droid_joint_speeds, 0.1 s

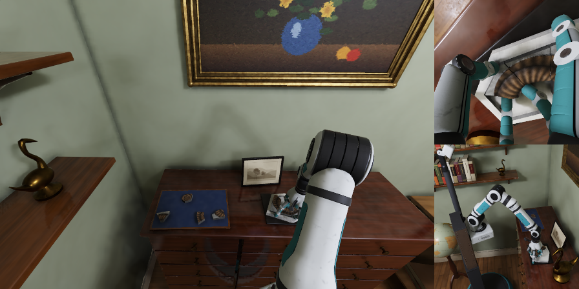R joints 45 35 106 0 40 -22, 426 -370 44, 0 0 -100, 92 -40 0, 46, tips 0 -30 146, 89 -29 145, 18 26 147, -18 26 147, -89 -29 145. Torso joints 898. Base. Camera 27 157 813, 78 -26 -56, -31 -95 0

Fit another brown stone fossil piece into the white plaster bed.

[0.00, 0.00, 0.00, 0.00, 0.00, 0.00, 0.70, 0.000, 0.000, 0.000, 0.000, 0.000, 0.000, 0.000, 0.000, 0.000, 0.000, 0.000, 0.000, 0.000, 0.000, 0.000, 0.000, 0.000, 0.000, 0.00]
